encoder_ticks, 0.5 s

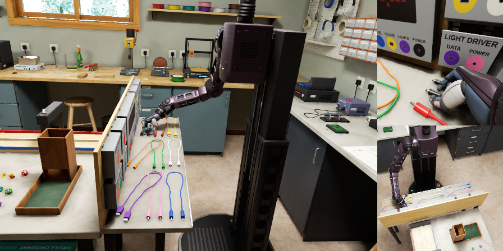R joints -3 31 -5 73 86 -37 -28, 430 -244 10, 8 56 -83, 100 -1 9, 8, tips 17 25 104, 13 55 105, 5 37 63, -8 34 56, -18 33 50. Torso joints 789. Base. Camera 360 1110 611, -10 -92 -38, -99 8 6
2017,2400,1986,2882,3026,1622,1730,8,17,25,104,13,55,105,5,37,63,-8,34,56,-18,33,50,789,0,0,2048

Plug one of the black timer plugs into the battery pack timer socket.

2018,2391,1988,2866,3035,1623,1706,0,12,29,104,13,47,106,5,37,63,-8,34,56,-18,33,50,789,0,0,2048
